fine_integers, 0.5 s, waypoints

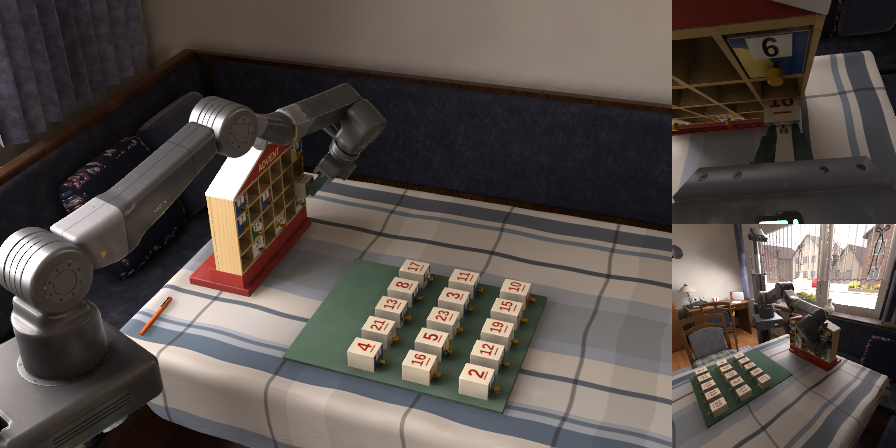R 794 110 126, -20 55 -81, 94 34 0, 21. Base. Camera -462 -1226 1134, 60 61 -52, 69 -72 -5
79424,10991,12615,-14883,-21230,-4737,2054,0,0,0

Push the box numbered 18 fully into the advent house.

78417,13712,12594,-14866,-21230,-4735,2054,-17,0,2
